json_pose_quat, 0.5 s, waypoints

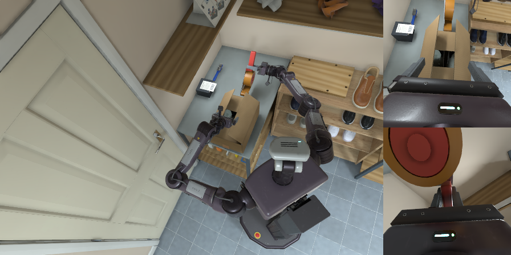R 800 -359 1085, 81 59 0, -48 66 59, 22. L 542 -25 1138, 41 -57 -71, -81 -59 0, 110. Base. Camera -69 231 2394, 47 -3 -88, -47 -85 -23
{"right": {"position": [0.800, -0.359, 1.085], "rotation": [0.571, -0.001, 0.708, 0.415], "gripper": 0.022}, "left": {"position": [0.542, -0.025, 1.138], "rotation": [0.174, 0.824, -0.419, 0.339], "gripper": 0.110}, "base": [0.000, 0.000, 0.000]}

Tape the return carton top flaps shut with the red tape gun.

{"right": {"position": [0.798, -0.357, 1.087], "rotation": [0.570, 0.000, 0.708, 0.417], "gripper": 0.000}, "left": {"position": [0.542, -0.024, 1.139]}}
